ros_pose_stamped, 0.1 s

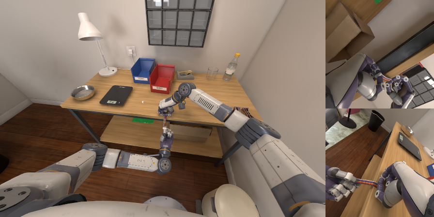R 565 63 736, -5 1 -100, 3 100 1, 0, tips 17 41 105, 20 50 106, 6 45 63, -10 43 56, -22 42 51. L 516 52 707, 75 0 66, -66 0 75, 0, tips 18 -37 106, 19 -50 107, 6 -45 63, -10 -42 56, -22 -42 51. Head 8 46. Camera 127 11 1248, 69 10 -71, 15 -99 0
right_pose: {position: {x: 0.5653, y: 0.0632, z: 0.7358}, orientation: {x: -0.014, y: -1.000, z: -0.005, w: 0.023}}
right_gripper: {position: 0.0000}
right_thumb: {thumb_x: 0.0169, thumb_y: 0.0407, thumb_z: 0.1048}
right_index: {index_x: 0.0197, index_y: 0.0503, index_z: 0.1062}
right_middle: {middle_x: 0.0064, middle_y: 0.0454, middle_z: 0.0630}
right_ring: {ring_x: -0.0101, ring_y: 0.0430, ring_z: 0.0563}
right_little: {little_x: -0.0221, little_y: 0.0421, little_z: 0.0514}
left_pose: {position: {x: 0.5165, y: 0.0516, z: 0.7071}, orientation: {x: 0.292, y: 0.293, z: 0.643, w: 0.644}}
left_gripper: {position: 0.0000}
left_thumb: {thumb_x: 0.0176, thumb_y: -0.0374, thumb_z: 0.1056}
left_index: {index_x: 0.0195, index_y: -0.0499, index_z: 0.1073}
left_middle: {middle_x: 0.0063, middle_y: -0.0447, middle_z: 0.0625}
left_ring: {ring_x: -0.0100, ring_y: -0.0422, ring_z: 0.0562}
left_little: {little_x: -0.0218, little_y: -0.0421, little_z: 0.0510}
head: {pan: 0.147, tilt: 0.796}

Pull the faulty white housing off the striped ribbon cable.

right_pose: {position: {x: 0.5656, y: 0.0611, z: 0.7218}, orientation: {x: -0.014, y: -1.000, z: -0.002, w: 0.027}}
right_gripper: {position: 0.0001}
right_thumb: {thumb_x: 0.0211, thumb_y: 0.0625, thumb_z: 0.0898}
right_index: {index_x: 0.0241, index_y: 0.0307, index_z: 0.0913}
right_middle: {middle_x: 0.0064, middle_y: 0.0446, middle_z: 0.0636}
right_ring: {ring_x: -0.0102, ring_y: 0.0431, ring_z: 0.0564}
right_little: {little_x: -0.0218, little_y: 0.0421, little_z: 0.0514}
left_pose: {position: {x: 0.5256, y: 0.0522, z: 0.7030}, orientation: {x: 0.237, y: 0.239, z: 0.665, w: 0.667}}
left_thumb: {thumb_x: 0.0207, thumb_y: -0.0602, thumb_z: 0.0905}
left_index: {index_x: 0.0246, index_y: -0.0298, index_z: 0.0892}
left_middle: {middle_x: 0.0063, middle_y: -0.0447, middle_z: 0.0624}
left_ring: {ring_x: -0.0102, ring_y: -0.0434, ring_z: 0.0557}
left_little: {little_x: -0.0213, little_y: -0.0414, little_z: 0.0512}
